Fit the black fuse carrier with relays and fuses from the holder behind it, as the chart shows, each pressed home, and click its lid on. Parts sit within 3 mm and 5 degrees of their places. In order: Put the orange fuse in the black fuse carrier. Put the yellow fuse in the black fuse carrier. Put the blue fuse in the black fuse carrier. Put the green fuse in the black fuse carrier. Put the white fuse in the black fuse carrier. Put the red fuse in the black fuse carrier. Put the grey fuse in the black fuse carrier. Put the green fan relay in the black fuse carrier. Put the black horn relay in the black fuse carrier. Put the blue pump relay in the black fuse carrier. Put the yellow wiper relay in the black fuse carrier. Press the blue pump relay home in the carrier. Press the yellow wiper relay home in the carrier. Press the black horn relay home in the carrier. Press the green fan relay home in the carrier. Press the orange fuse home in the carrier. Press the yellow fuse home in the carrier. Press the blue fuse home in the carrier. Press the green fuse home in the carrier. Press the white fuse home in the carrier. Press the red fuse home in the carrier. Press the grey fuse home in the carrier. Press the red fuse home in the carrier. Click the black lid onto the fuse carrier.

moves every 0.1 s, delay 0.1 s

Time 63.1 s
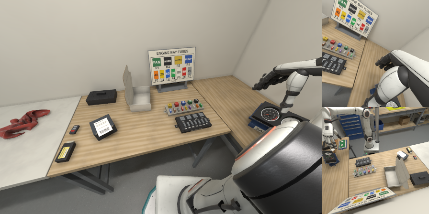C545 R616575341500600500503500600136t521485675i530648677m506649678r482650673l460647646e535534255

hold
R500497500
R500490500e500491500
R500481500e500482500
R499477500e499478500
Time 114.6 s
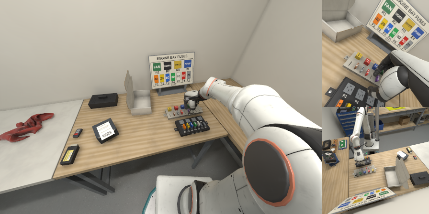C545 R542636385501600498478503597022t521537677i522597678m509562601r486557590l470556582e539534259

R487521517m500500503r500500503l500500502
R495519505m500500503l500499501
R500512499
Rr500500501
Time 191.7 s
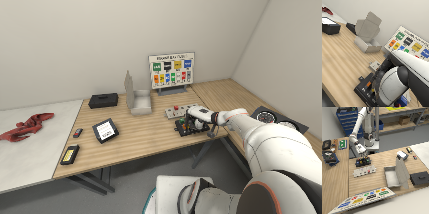C545 R539640352477596515446474580000t530563614i525566676m509562606r485557594l469555585e530536243

R501509499
R500513498i500503501
R500516498
R500518499
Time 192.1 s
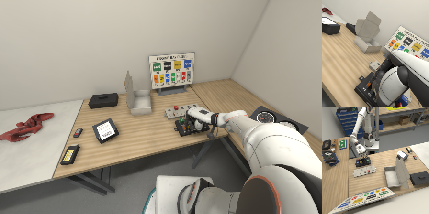C544 R539641352477596516446473580000t530562614i525565676m509562606r485557594l469555585e530536244

R499518500i499505502
hold
R499513498
R499509499i499504501
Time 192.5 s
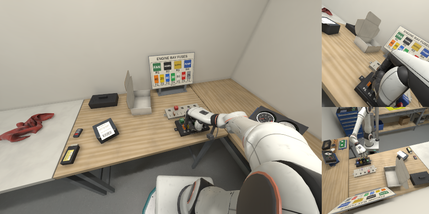C544 R539642353476596517446473580000t530563614i525568677m509562606r485557594l469555585e530535244

R499504500i499503501
R500498500i499501500
R504490501
R509484503
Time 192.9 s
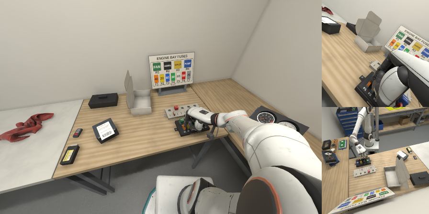C545 R540640352477596515446474580000t530563614i524569677m509562606r485557594l469555585e529536242

R514488504i500499500
R516497504
R511501503
R505501501
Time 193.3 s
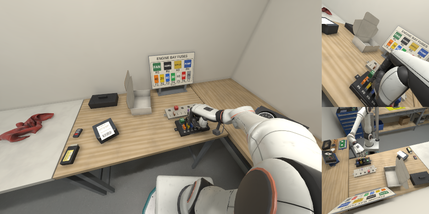C545 R545637354477596515446474580000t530563614i524568677m509562606r485557594l469555585e530535245

hold
hold
R500504500
R500509500
R500509500
